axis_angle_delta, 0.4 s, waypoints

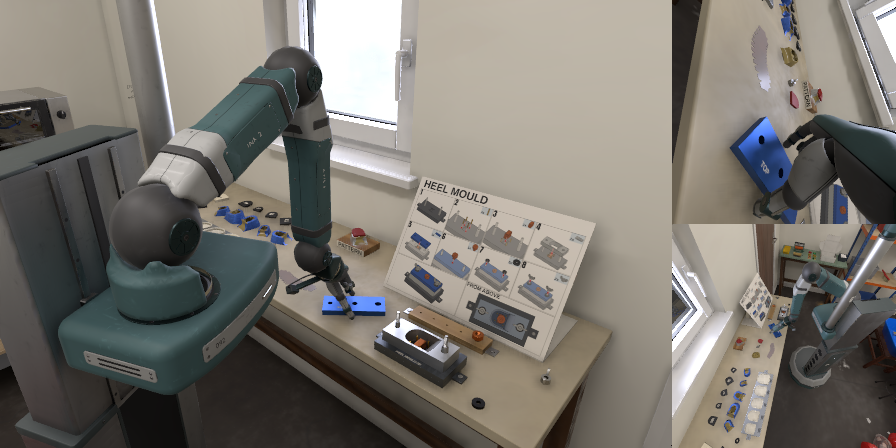R 175 465 16, 41 12 -91, -29 96 0, 56, tips 15 -2 124, 16 93 126, 6 44 68. Base. Camera 479 -449 682, -31 85 -43, 94 34 -2

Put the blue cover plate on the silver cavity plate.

position: 0.0 0.0 0.0; gripper: 5.3; thumb: 0.0 0.2 0.0; index: -0.1 0.0 0.0; middle: 0.0 0.0 0.6
base: 0.0 0.0 0.0
